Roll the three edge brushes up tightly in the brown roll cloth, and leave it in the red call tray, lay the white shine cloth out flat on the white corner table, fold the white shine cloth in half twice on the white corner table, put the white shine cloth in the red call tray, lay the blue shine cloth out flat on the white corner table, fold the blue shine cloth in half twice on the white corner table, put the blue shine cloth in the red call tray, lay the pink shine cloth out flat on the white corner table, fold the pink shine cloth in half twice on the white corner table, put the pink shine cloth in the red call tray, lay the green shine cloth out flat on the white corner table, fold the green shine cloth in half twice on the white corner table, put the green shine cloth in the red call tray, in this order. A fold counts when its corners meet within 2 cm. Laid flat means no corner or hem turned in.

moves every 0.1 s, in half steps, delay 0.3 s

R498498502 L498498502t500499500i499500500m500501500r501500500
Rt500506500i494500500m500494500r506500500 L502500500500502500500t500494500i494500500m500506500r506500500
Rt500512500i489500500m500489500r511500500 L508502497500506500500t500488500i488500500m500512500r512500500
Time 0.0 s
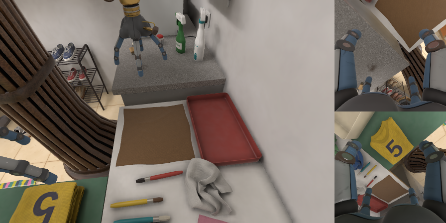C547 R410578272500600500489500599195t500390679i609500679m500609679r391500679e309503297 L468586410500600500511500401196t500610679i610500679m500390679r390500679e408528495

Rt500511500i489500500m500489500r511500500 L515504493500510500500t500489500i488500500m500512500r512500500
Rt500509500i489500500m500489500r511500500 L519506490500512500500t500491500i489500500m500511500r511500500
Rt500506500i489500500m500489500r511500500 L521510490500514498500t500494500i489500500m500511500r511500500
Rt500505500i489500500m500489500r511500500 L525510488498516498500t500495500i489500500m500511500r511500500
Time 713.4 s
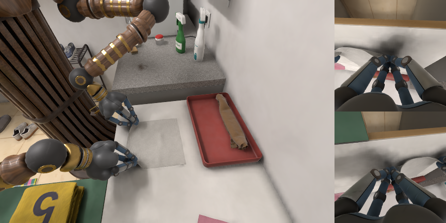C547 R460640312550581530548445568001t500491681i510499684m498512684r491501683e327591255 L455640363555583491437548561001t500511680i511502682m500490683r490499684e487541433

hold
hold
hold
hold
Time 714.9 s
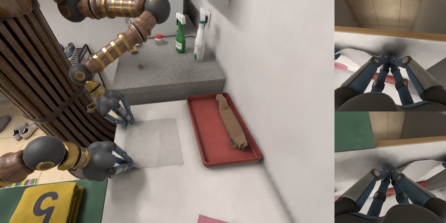C547 R456641310544586526552452571001t500491681i510499684m498512684r491501683e329586252 L449641365551585483436550558001t500511680i511502682m500490683r490499684e489544438

R498496502t500489499i512502497m502512498r485500498 L496498504t500509499i509497498m500488496r488501496
R498496502t500492500i516502498m502509496r483500498 L498496504t500509500i510497499m500489497r489501496
R496496500i508501498m501505499r493500499 L498496502t500504500i506498501m500493500r492500499
R496496498i501500499m500500499r500500499 L496496502t500500501i502500501m500499501r498500501
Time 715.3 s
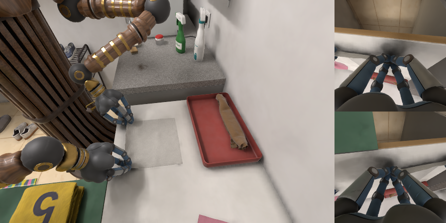C547 R455641309543586526552453571008t500486678i513499681m499514680r488500680e328585252 L448641366551585483436550558009t500515678i513502678m500487680r487499680e489543437

R496496498i496500499 L494496504t500499500i499500501r501500501
R494496498r502500500 L492496505
R492496497498500502500m500499500 L491498507
R490496495r501500500e500484496 L487498507r501500500
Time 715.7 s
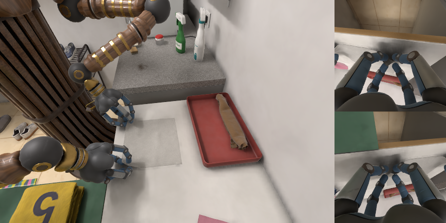C547 R455640308543586526552453571021t500480679i522500679m500521678r478500679e328585252 L448640366551585483436550558023t500521679i521500679m500479679r478500679e489543437

R487496493498500504500 L485498507
R485496493498500504500 L483496509
R487496493496500504500 L483496509
R490496495496500504500 L487496507
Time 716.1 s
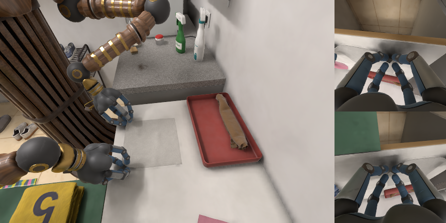C547 R453640307542587525553454571020t500480679i520500678m500520679r480500679e326582252 L446640367551585483436550558021t500520678i520500679m500480679r480500679e488544435

R492494497496500506500t500497500i503500500m500503500r497500500 L491496507500500502500t500503500i503500500m500497500r497500500
R496490498494500506500t500492500i508500500m500508500r492500500 L493492507500500504500t500508500i508500500m500492500r492500500
R498484500494500506500 L494486506500500506500
R498476502493500509500 L496478504501502510500m500495500e506480524
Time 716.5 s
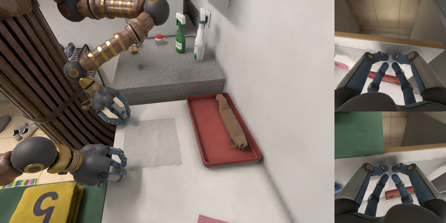C547 R450639305539589523554457572020t500480679i520500678m500520678r480500679e327579251 L442639368551585483436550558021t500520678i520500679m500480679r480500679e488545435

R498470502493500509500 L496470504501502514500
R500468504493500509500 L498468504501500516500
R500470502493500509500 L498468504501500516500
R500472502493500507500 L500474502503500512500
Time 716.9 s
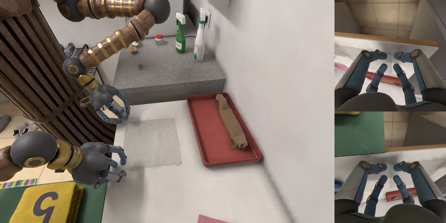C547 R450635304534592519557464574035t500472679i527500678m500527678r473500679e332573248 L441635369545588483434545559036t500528678i527500679m500473679r473500679e490541440

R498480502496500504500 L498482502503500510500
R498488502498500502500 L498490502
hold
L498498502
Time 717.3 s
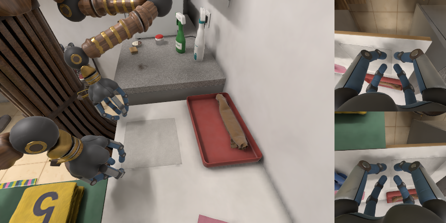C547 R450630304529595514559471576036t500472679i527500678m500528679r472500679e337567246 L441630369536592485429537560036t500528678i527500679m500473679r472500679e491539447

L498498502
hold
hold
hold
hold
